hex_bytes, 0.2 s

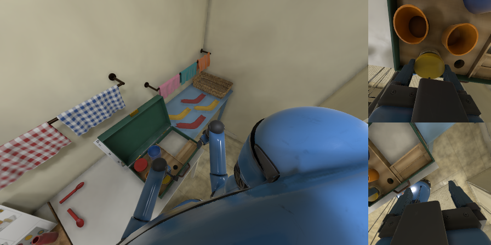R 144 706 386, -8 99 15, 87 0 49, 94. L -116 831 209, 0 100 1, 61 0 79, 73. Base. Head -29 51. Camera 925, 1 79 62, 100 -1 0

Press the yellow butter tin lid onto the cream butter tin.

8008008008008008000048028027D0800800800531800800800800800
